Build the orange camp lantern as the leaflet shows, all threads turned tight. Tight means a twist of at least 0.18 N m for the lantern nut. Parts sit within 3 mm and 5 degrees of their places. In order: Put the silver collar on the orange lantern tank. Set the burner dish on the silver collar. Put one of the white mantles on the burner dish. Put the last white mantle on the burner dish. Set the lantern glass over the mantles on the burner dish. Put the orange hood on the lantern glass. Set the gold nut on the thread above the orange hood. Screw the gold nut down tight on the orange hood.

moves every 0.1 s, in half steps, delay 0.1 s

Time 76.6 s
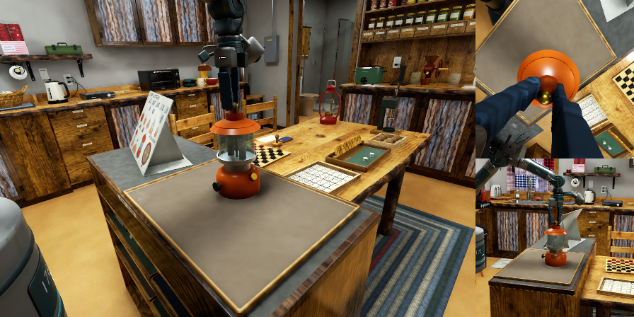C522 R498535426500600499539501592025e435436361

R512500493500610500500
R511500491500610500500
R509500488499610498500
R506500487499610498500
R504500484500610500500
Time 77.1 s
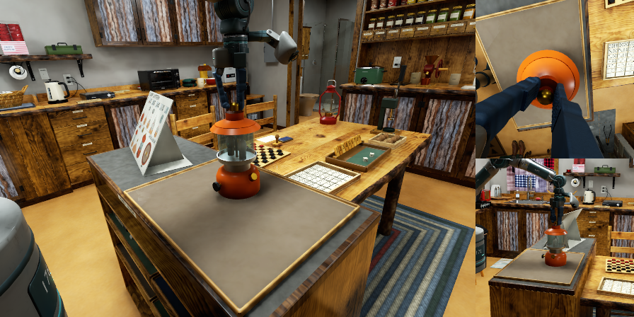C522 R501535425499600500599501514025e437437361

R501500486500602500511
R498500489498564501500
hold
hold
R496498498500500500500
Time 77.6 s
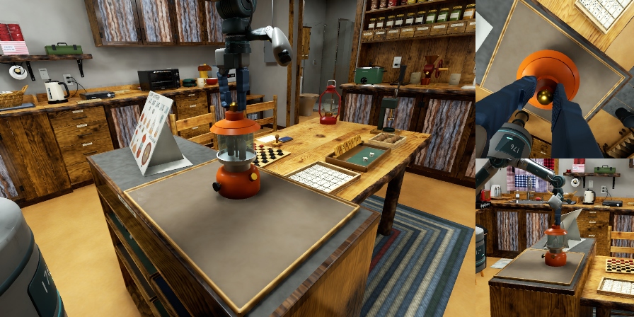C522 R502535422499600500584500446037e437437360

hold
hold
R496496498500454500500
R498494497500408500500
R499494503500390500500
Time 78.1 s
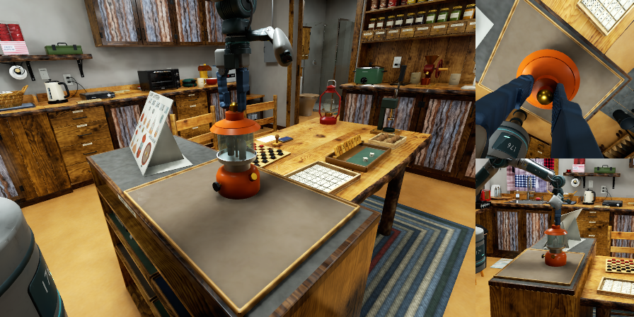C522 R502535422499600499591501458036e437437360

R499496510500390500500
R497498514500390500500
R491498512502390499500
R487498510503390501500
R485498507501390502500
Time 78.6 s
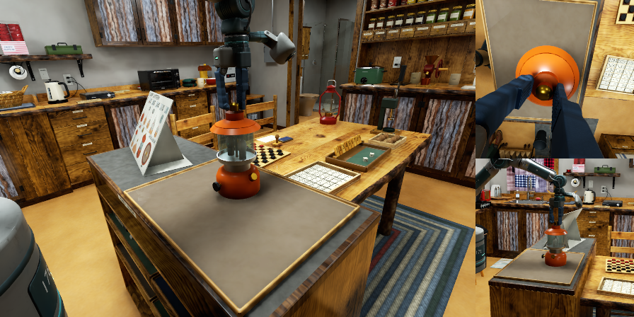C522 R501535425500600499582501557036e437438362

R486498504500390500500
R484498500500392500500
R483496499501392502500
R482496494501390502500
R483496491501390502500
